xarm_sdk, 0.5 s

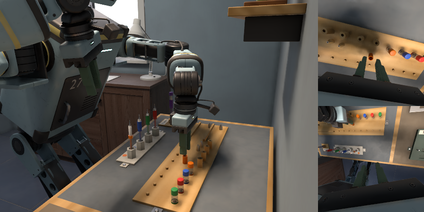R 357 -278 283, 0 25 -97, 24 -94 -24, 26. L 524 -75 53, 0 0 -100, 0 -100 0, 26. Base. Camera 742 -757 414, -39 87 -30, 92 40 -2
right.set_servo_cartesian([357.2, -278.2, 282.8, -166.2, -3.5, 13.6])
right.set_gripper_position(201)
left.set_servo_cartesian([523.8, -75.1, 53.1, 179.9, 0.0, -0.1])
left.set_gripper_position(199)
base.move(0.0, 0.0, 0.0)

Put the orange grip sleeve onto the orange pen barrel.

right.set_servo_cartesian([357.3, -278.3, 282.5, -166.2, -3.5, 13.6])
left.set_servo_cartesian([523.5, -75.1, 25.6, 179.9, 0.1, -0.1])
